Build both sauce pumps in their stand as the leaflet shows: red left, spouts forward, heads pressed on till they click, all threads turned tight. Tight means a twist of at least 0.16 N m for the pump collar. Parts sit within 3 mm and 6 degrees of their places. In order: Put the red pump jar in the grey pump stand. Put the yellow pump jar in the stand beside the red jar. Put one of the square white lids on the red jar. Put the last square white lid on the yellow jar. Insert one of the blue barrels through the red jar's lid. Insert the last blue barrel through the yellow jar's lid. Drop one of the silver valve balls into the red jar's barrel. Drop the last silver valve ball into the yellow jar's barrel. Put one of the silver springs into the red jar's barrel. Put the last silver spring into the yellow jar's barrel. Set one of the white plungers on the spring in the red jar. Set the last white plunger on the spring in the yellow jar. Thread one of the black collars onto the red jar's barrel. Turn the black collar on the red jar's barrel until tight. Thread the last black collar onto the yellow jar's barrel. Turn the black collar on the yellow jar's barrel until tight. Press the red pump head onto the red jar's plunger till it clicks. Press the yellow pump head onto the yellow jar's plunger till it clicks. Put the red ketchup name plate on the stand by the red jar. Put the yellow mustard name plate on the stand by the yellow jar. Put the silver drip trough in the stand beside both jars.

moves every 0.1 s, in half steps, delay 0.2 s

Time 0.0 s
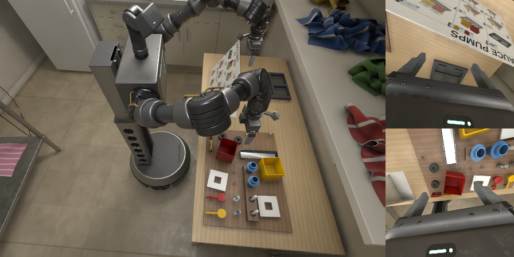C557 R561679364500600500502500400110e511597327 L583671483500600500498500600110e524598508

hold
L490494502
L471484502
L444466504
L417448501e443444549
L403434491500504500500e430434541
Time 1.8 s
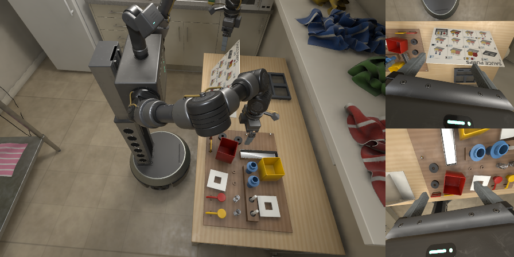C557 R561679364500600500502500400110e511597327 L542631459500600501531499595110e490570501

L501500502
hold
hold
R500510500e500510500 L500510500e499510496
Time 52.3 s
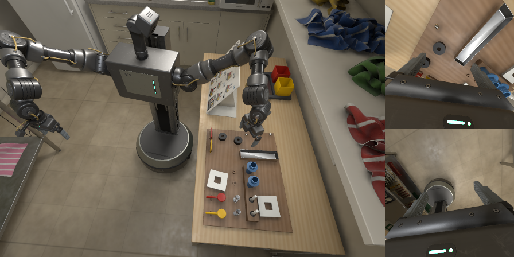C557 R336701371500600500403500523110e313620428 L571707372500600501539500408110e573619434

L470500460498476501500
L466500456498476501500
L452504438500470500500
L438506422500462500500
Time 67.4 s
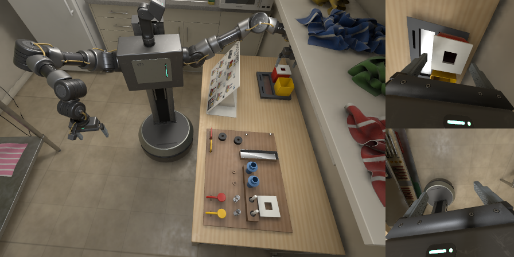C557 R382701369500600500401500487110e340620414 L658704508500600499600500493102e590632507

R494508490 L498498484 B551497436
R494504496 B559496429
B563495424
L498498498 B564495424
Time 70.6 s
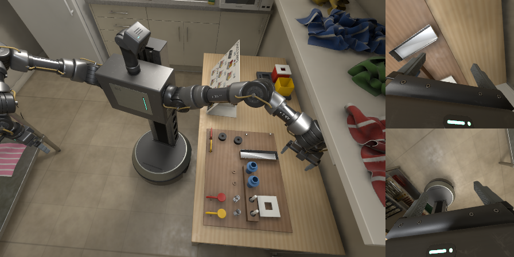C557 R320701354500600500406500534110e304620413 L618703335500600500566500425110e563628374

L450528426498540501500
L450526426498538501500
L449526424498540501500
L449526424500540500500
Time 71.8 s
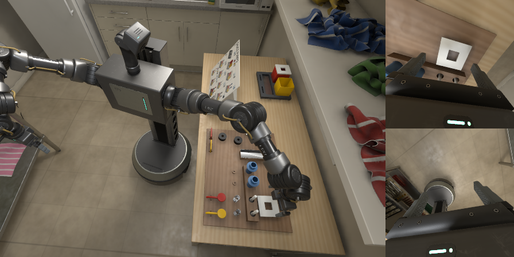C557 R320701354500600500406500534110e304620413 L593717296500600500499500400110e551634351

L496544491500500500500
L497534495
L499522498
L498512501
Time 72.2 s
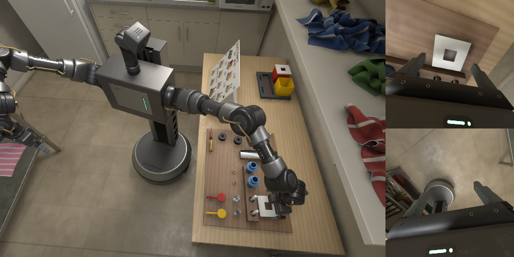C557 R320701354500600500406500534110e304620413 L591723294500600500497500400110e551637349

hold
hold
L500500500
hold
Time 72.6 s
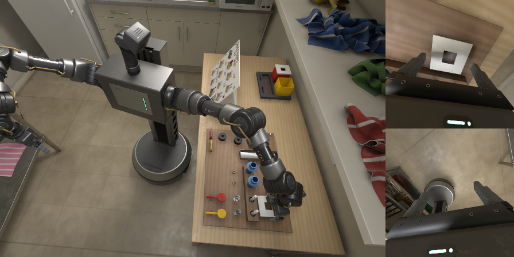C557 R320701354500600500406500534110e304620413 L591726294500600500497500400110e552639349

hold
L503510501
L504522503
L504528503501500502500
L501526502
L501518502
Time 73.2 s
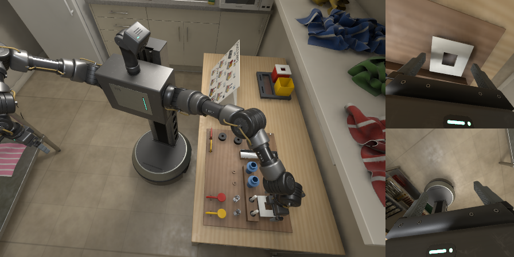C557 R320701354500600500406500534110e304620413 L592729294500600500497500400110e553640349

L500510500
L500504500
hold
hold
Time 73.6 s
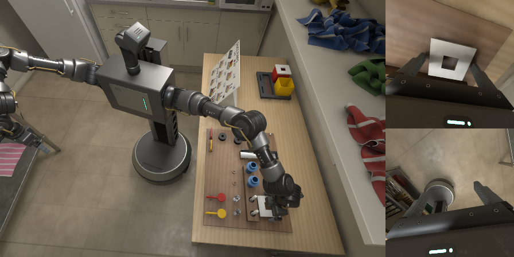C557 R320701354500600500406500534110e304620413 L592732294500600500497500400110e553642348

L500498500500502500473
hold
hold
hold
hold
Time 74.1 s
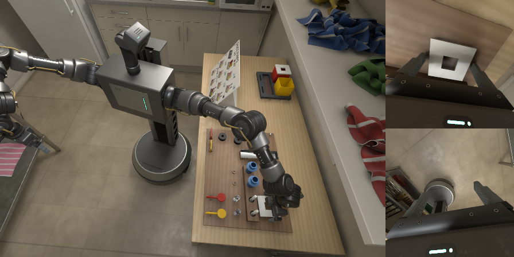C557 R320701354500600500406500534110e304620413 L592732294500600500496500400106e553642348

hold
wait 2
L498488501
L498476501
L500458500
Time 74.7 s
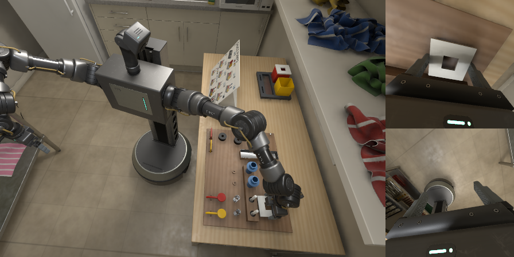C557 R320701354500600500406500534110e304620413 L592732294500600500496500400091e553642348

L501452502
L500458500
L498472501
L500486500
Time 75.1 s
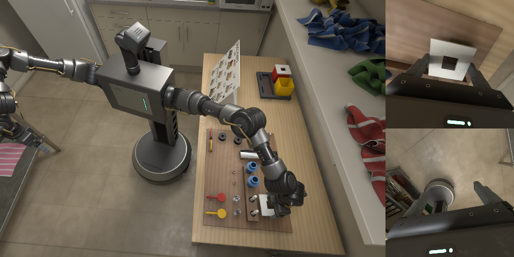C557 R320701354500600500406500534110e304620413 L592724294500600500496500400091e552638349

hold
hold
hold
B498500504
B491500514
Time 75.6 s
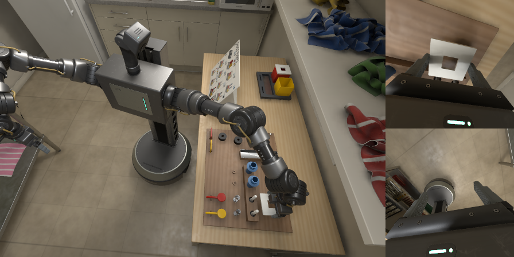C557 R320701354500600500406500534110e304620413 L592722294500600500496500400091e551637349

B482500529
R506496504 L506500508 B472499542
L508498510498498501500 B464499552
B458498559
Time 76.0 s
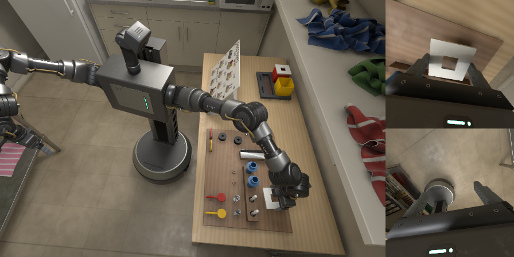C557 R325702351501600501404500529110e307620410 L600722305500600501501501400091e557637358

R499498503 B455498567
R498502499 L497498503 B454498572
B455498570
L500500502 B458498566
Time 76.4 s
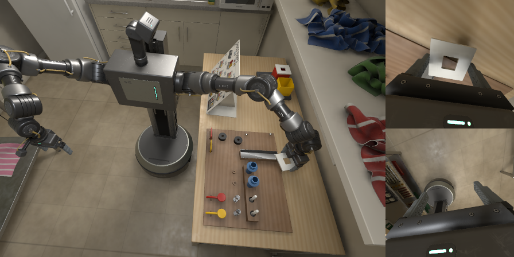C557 R353701350500600500400500509110e324620402 L631722362500600500522500403091e579637410

B464498558
B472499546
R496504496 L496498494 B480500532
R496502498 L496498492 B490500515
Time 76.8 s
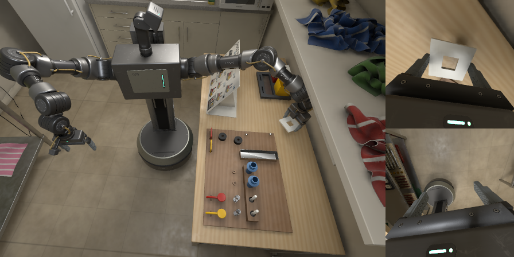C557 R375701352500600500400500492110e335620399 L647722411500600499538500408091e587637444

R494504496 L496498488
hold
R498502498 L498500496
hold
